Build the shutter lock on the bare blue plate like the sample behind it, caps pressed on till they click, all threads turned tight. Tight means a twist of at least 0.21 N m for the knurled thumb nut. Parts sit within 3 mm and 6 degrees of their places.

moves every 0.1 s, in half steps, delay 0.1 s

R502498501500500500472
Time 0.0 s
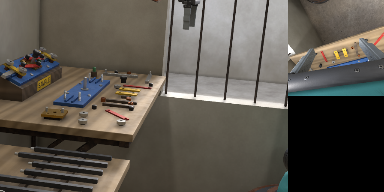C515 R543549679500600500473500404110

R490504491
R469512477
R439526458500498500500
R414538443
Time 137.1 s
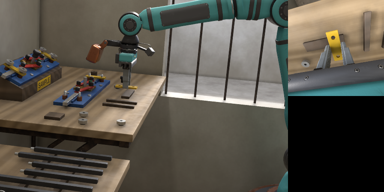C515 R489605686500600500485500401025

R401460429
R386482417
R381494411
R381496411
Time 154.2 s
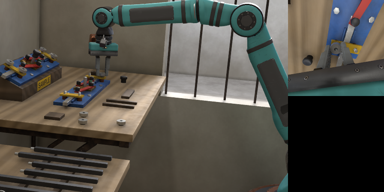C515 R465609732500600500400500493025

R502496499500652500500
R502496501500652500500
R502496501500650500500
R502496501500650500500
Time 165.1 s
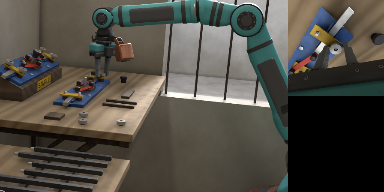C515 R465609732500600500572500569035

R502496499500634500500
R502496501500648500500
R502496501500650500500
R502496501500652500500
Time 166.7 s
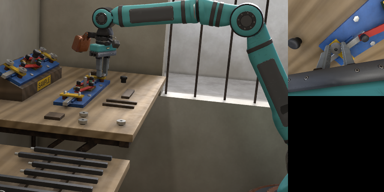C515 R465609732500600500423500436026

R502496499500650500500
R502496499500650500500
R502496499500652500500
R502496501500652500500
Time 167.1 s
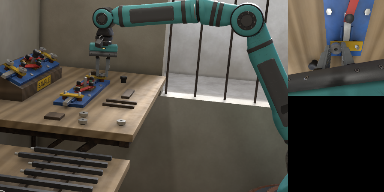C515 R465609732499600500401499513026

R502496501498652499500
R502496501498652499500
R502496501498652499500
R502496499498644499500
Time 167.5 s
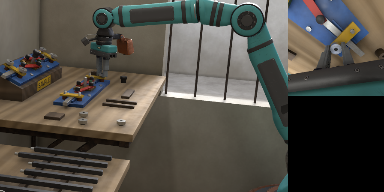C515 R465609732499600500444499583025

R502496499498604499500
R502496499498558499510
hold
R502498501
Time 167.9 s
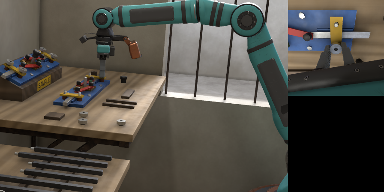C515 R465609732500600500496500600035

hold
R502498501500492500500
R502498501500454500500
R502498499500408500500
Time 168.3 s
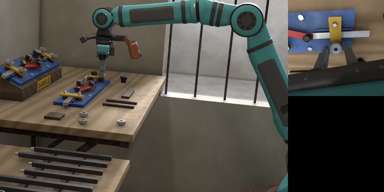C515 R465609732500600500496500600035

R501498498500370500500
R501498498500354500500
R502496501502350501500
R502496501502350501500
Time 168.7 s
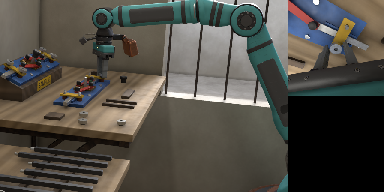C515 R465609732500600500434500575035

R502496501501348502500
R502498499500348500500
R502498499500348500500
R502498501500350500500
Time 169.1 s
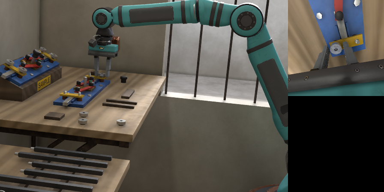C515 R465609732500600500400500502035

R502496501499350502500
R502496501499350502500
R502496501499348502500
R502498499499348502500
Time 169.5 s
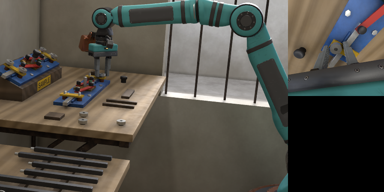C515 R465609732500600500432500427035

R502498501500348500500
R502498499500350500500
R502498501500350500500
R502498501500350500500
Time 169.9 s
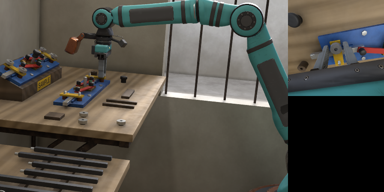C515 R465609732500600500509500400035

R502496501499348502500
R502496501500348500500
R502496499500348500500
R502498501500348500500
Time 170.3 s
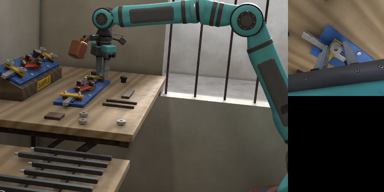C515 R465609732500600500580500440035

R502498501500350500500
R502498501500350500500
R502498499500350500500
R501498498501356498500
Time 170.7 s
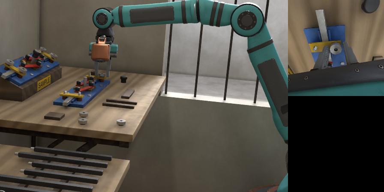C515 R465609732499600500598501519035

R500496500501394498500
R500496500
R502496501500478500500
hold
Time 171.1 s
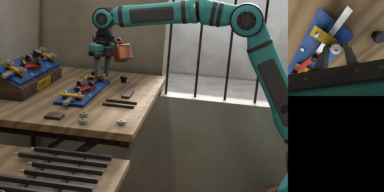C515 R465609732500600500573500568035

hold
hold
R502498499500546500465
R502498499500590500500
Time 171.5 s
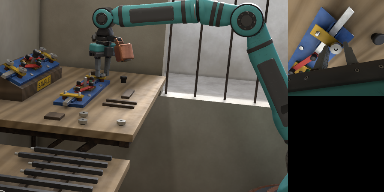C515 R465609732500600500572500569035

R502498499500630500500
R502498499500642500500
R502498501500644500500
R502498501500646500500
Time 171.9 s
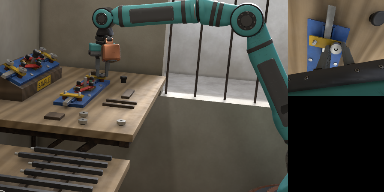C515 R465609732500600500600500510026

R502498501500646500500
R502498501499646502500
R502498499499644502500
R502498499499644502500
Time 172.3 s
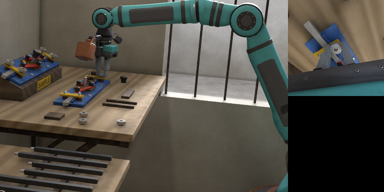C515 R465609732500600500576500435026

R502498499500646500500
R502498499500646500500
R502498501500646500500
R502498501500644500500
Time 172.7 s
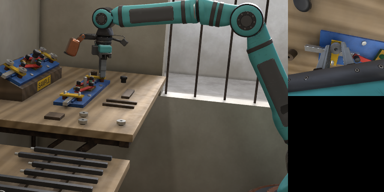C515 R465609732500600500506500400026

R502498501500644500500
R502496501500646500500
R502496501500646500500
R502496501500646500500
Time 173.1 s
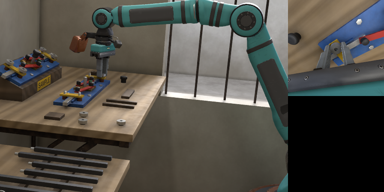C515 R465609732500600500432500426026

R502496501500646500500
R502496501500646500500
R502496501500646500500
R502496501500646500500
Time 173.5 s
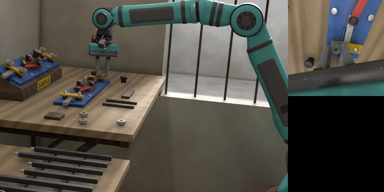C515 R465609732500600499400500498026

R502496499501646498500
R502496499501640498500
R502498499501602498500
R502498501500558500500
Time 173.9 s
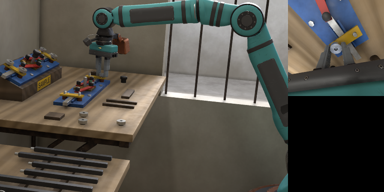C515 R465609732500600500428500569026

hold
hold
hold
hold
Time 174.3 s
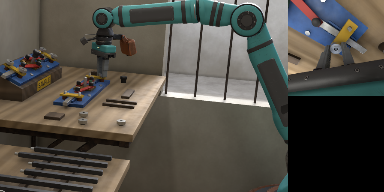C515 R465609732500600500439500579026

R502498499500504500510
R502498499500504500509
hold
hold
R502486501500500500500
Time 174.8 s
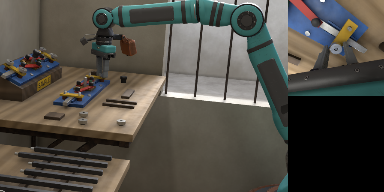C515 R465609732500600500440500580035

R502468501
R501448488500496500500
R499434465500490500500
R498440431500474500500
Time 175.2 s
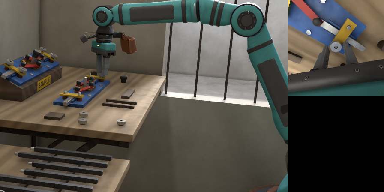C515 R465605731500600500440500580035

R497458398500454500500
R495478374500434500507
R497490362500422500500
R495496360500416500500
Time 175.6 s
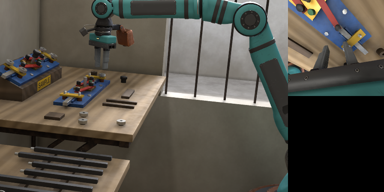C515 R464598716500600500422500562042

R496498358500414500500
R495498360500412500500
R495498360498414499500
R497496360498414499500
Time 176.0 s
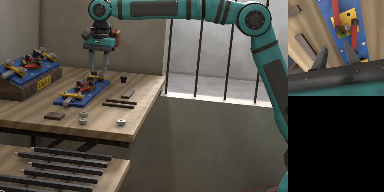C515 R463598693500600501402500519042

R497496360498414501500
R495496360499414502500
R495496360499414502500
R495498360500414500500
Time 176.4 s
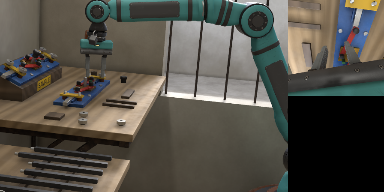C515 R463598671500600501404500471042

R497498360498414499500
R497498360498414499500
R497496362498414501500
R497498362498414501500
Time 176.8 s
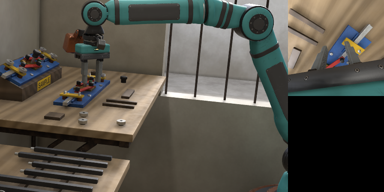C515 R462598648500600501428501430042

R497502362498414499500
R497514367498420499500
R496534379500434500500
R497552406499452502500
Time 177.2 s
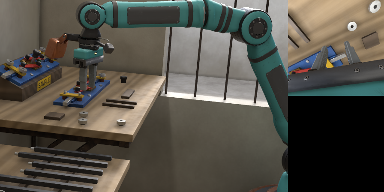C515 R461599626500600500468501405042

R499560442499472502500
R502550471
R502530492498496499500
hold
